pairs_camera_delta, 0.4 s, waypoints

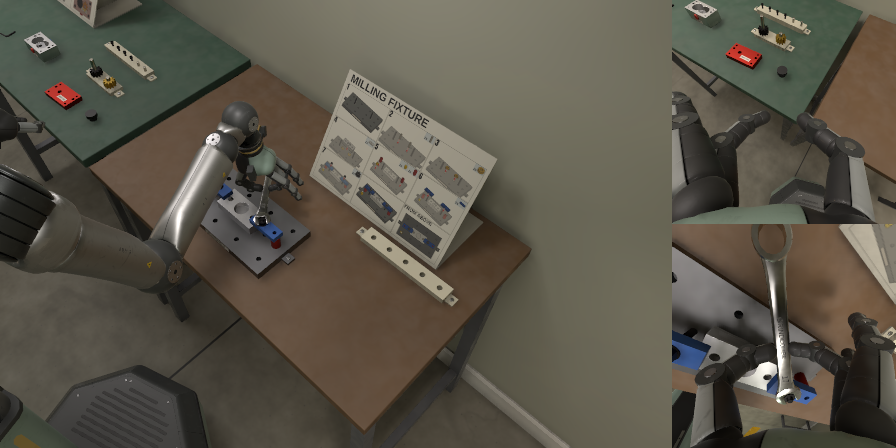R -167 -82 1399, 15 59 80, 99 -4 -15, 11, tips 0 -17 129, 23 78 145, 0 12 132, -23 78 145. L -740 -245 1399, 20 -22 96, 96 22 -15, 30, tips 0 24 145, 23 -101 131, 0 -23 146, -23 -100 132. Base. Camera 1158, 0 -59 -81

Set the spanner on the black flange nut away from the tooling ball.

R: position x=+6 y=+1 z=+1 rotation rx=-0.1 ry=+2.2 rz=+3.0 grip=-11 thumb thumb_x=+0 thumb_y=+7 thumb_z=-4 index index_x=+0 index_y=+0 index_z=+0 middle middle_x=+0 middle_y=-15 middle_z=-10 ring ring_x=+0 ring_y=+0 ring_z=+0 | L: position x=+0 y=+0 z=+0 grip=+1 thumb thumb_x=+0 thumb_y=+0 thumb_z=+0 index index_x=+0 index_y=-2 index_z=-2 middle middle_x=+0 middle_y=+0 middle_z=+0 ring ring_x=+0 ring_y=-4 ring_z=-4 | base forward=+0 left=+0 turn_left=+0.0
